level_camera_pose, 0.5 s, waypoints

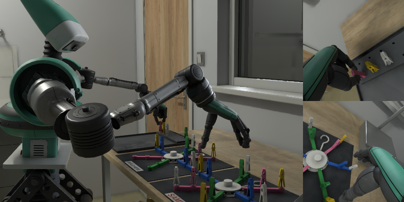R 200 254 995, 0 100 0, 99 0 14, 96, tips 15 -12 123, 21 106 124, 4 106 125, -13 107 122, -28 104 102. L 43 367 1929, 0 100 0, -91 1 -43, 3, tips 15 -33 124, 16 -58 126, 7 -43 75, -10 -40 66, -22 -39 60. Base. Camera 441, 0 13 99, 100 2 0
R550563499500600500599500514096t500500500i500500500m500500500r500500500l500500500 L511592732500600500409501457003t500500500i500500500m500500500r500500500l500500500 B500500500

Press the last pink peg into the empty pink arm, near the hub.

L511592732500600500410500457000t501489497i502511496m500500496r500500497l501499497
